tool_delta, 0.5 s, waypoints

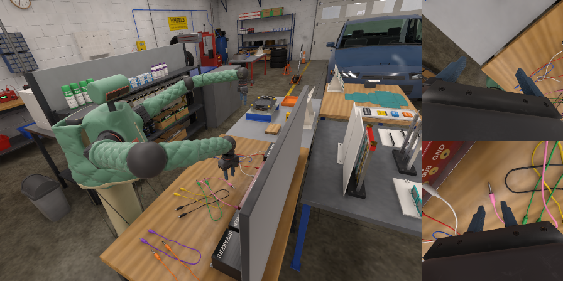R 31 739 890, 0 100 0, -82 0 -58, 36. L 201 531 1536, -1 100 0, 10 0 -99, 110. Base. Camera 814, -5 49 87, 100 10 0

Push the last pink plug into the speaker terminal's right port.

R497499561500500499500 L500500500 B500500500
